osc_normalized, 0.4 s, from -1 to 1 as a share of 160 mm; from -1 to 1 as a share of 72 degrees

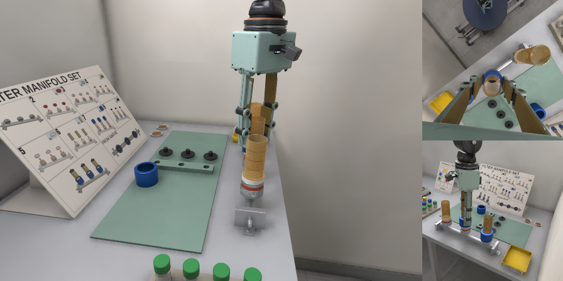R 552 -309 140, 0 0 -100, 70 71 0, 58. Camera 582 267 389, 13 -90 -43, -99 -15 2

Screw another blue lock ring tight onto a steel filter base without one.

[0.003, -0.004, -0.151, 0.000, 0.000, 0.000, 0.45]
